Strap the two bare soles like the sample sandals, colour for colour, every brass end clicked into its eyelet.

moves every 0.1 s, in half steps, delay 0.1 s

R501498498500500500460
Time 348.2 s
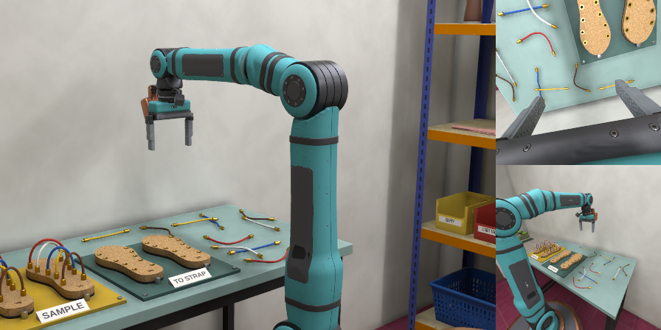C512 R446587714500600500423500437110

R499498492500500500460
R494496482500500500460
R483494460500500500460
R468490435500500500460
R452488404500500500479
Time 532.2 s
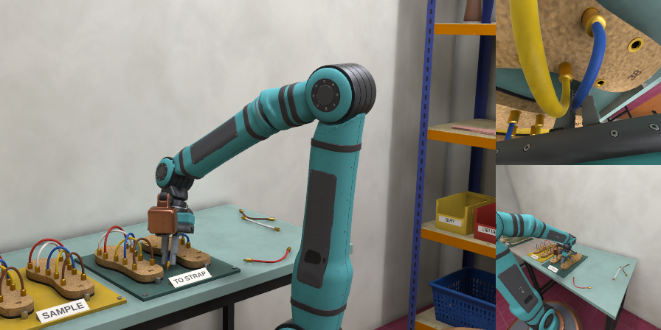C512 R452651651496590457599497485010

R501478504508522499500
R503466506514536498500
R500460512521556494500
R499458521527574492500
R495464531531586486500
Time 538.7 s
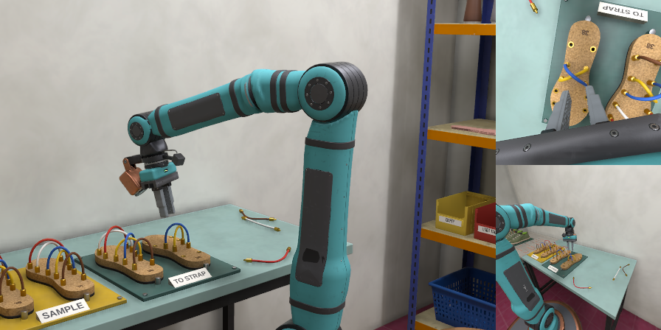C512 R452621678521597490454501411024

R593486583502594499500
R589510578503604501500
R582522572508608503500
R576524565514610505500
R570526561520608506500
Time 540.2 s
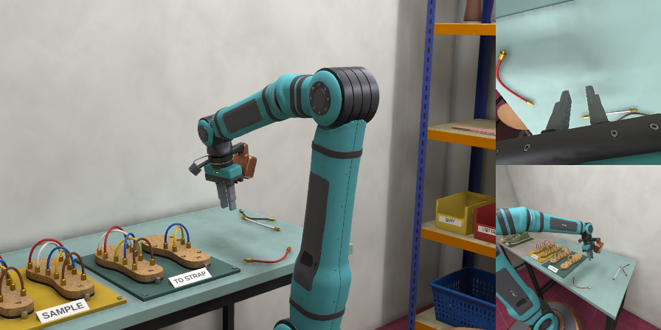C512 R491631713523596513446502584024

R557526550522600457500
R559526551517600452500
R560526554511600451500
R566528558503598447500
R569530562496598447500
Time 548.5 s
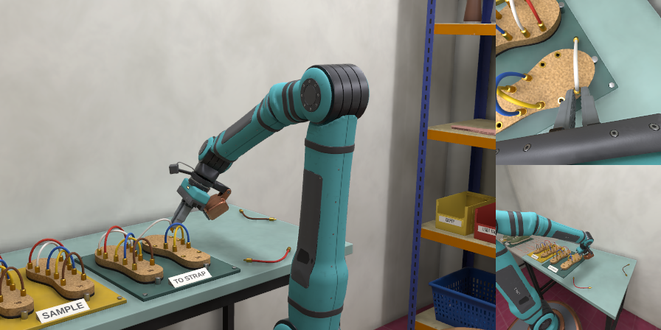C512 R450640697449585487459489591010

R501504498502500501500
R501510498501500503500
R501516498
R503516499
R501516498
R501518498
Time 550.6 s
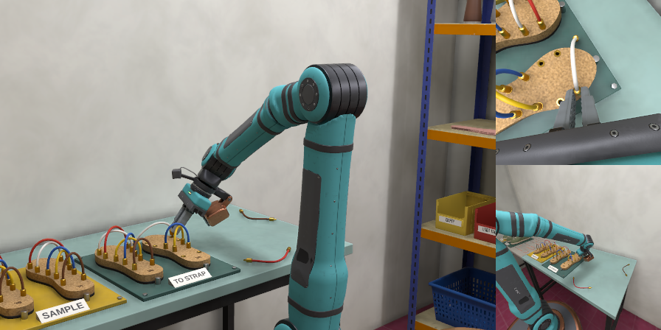C512 R449643697445582487460487591010

hold
R500524500
R502514501
R502510501
hold
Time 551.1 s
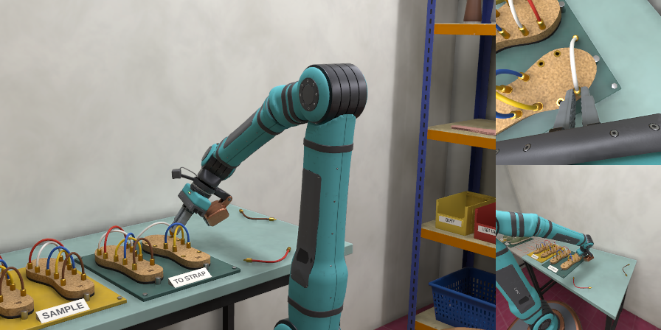C512 R449643697446583487460488591010

hold
hold
R502504501
R502496501
R504490502
R504482502
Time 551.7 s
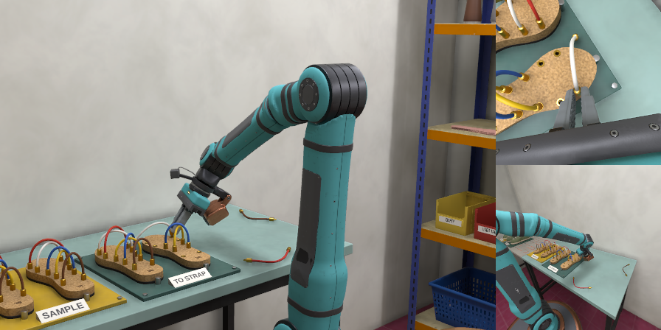C512 R449643697448584487459489591010

R504476500
R503474499
R501484498
R500492500
hold
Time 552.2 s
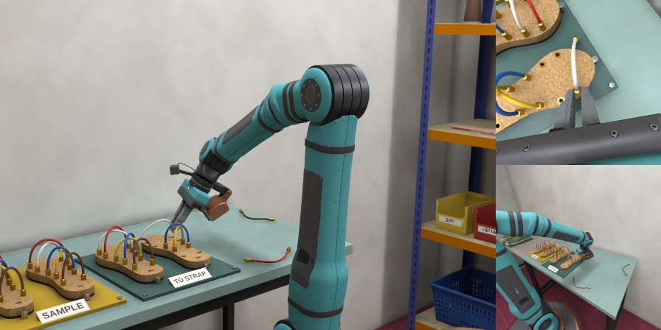C512 R450640697448585488460488591010

hold
hold
R503504499495500498500
R503510499490500498500
R503516499488500497500
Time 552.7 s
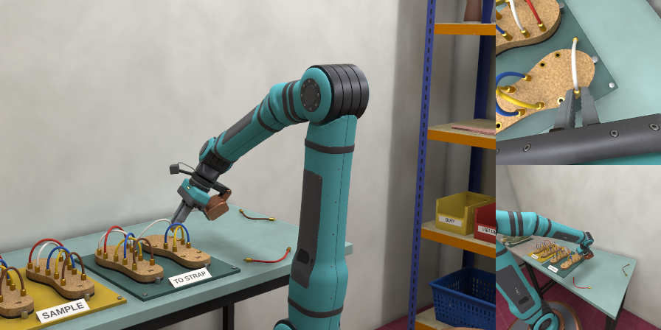C512 R450641697449585486459490591010

R503516499
R501518498496500498500
R501518498
R499518497
R499522497
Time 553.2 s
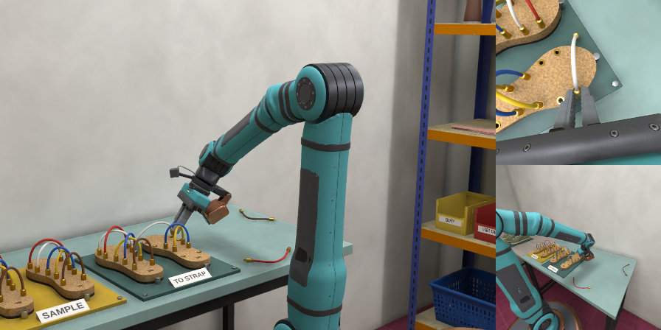C512 R450643697449584483459493591010

R499526497
hold
R497528497
R497530497
R497532497
hold
R497534497
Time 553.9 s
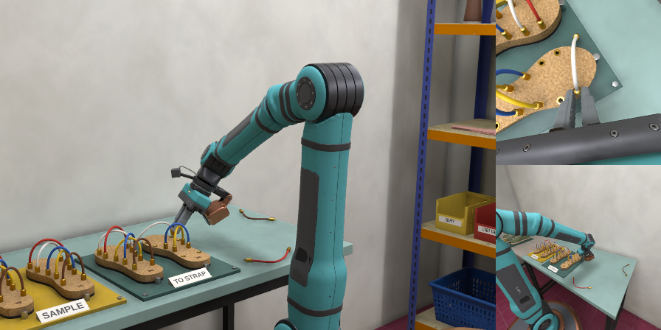C512 R450643697447583483459493591010

R497536497
R497538497
hold
hold
R499538497
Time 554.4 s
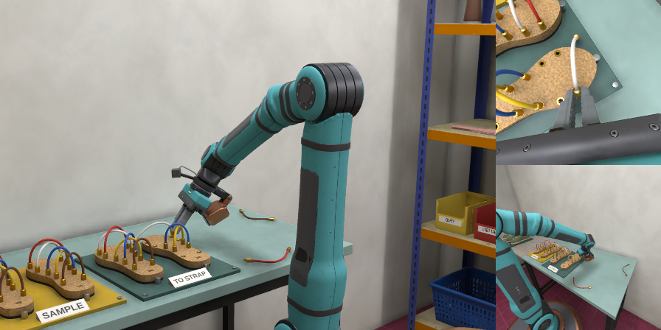C512 R450643697447583483459493591010

hold
hold
hold
R501526498
R501514498
R501512498
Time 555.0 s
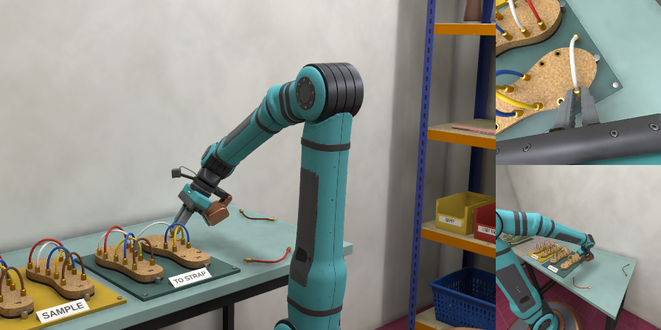C512 R450643697447583483460493591010

hold
hold
hold
R503504499
R503498499
R503490499
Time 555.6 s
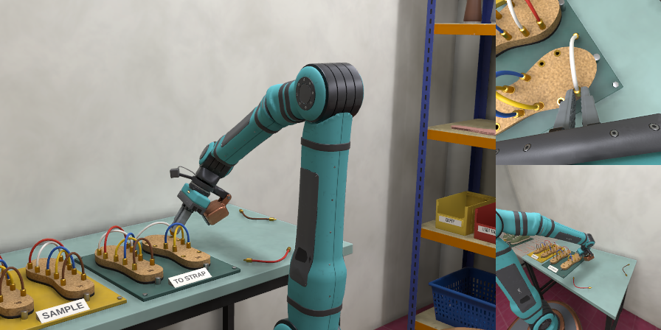C512 R449643697449584483460494591010

R503484499
R503476499
R503474499
R503482499
R503494499
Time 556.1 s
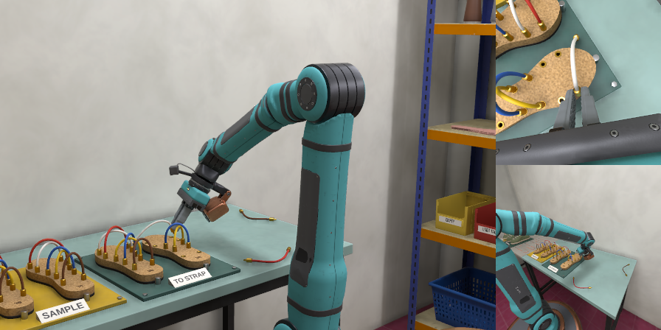C512 R450640697450585484459494591010

hold
hold
hold
hold
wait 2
R501500498496500509500
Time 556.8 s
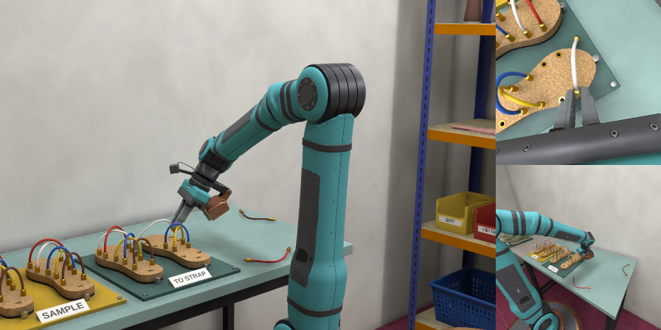C512 R450640697450585483459494591010

R501500498491498520500
R501500498485498528500
R500498500484498530500
R500496500488500523500
hold
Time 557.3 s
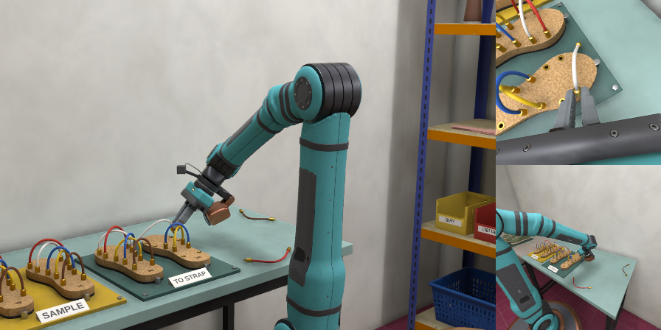C512 R450641697438575477459495591010

hold
hold
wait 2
R501506498
R501512498499498502500
R501516498
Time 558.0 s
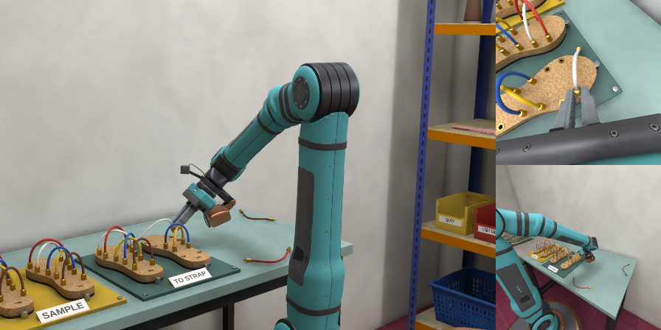C512 R450641697436573476460495591010

R500516500
R498516499
R499516497
R499518497
R497522497
